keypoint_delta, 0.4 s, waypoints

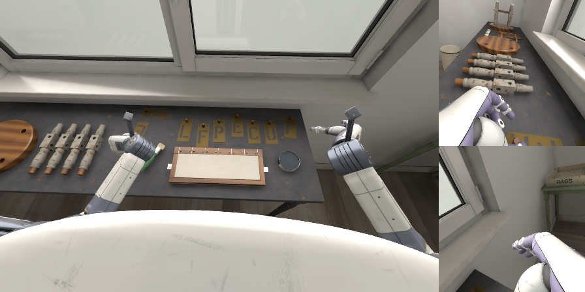R 381 482 356, -15 64 75, 98 0 19, 96, tips 15 -12 123, 21 106 124, 4 106 125, -13 107 122, -28 104 102. L -386 601 396, -15 68 72, 98 0 20, 24, tips 15 -20 125, 15 -73 126, 7 -43 75, -10 -40 66, -21 -39 59. Base. Head 4 60. Camera 1439, 0 87 50, 100 0 0

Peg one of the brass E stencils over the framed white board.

R500500500t500500500r500500500 L497532510486501497515501503t500490500i500511500m500500500r500500500l500500500 B500500500
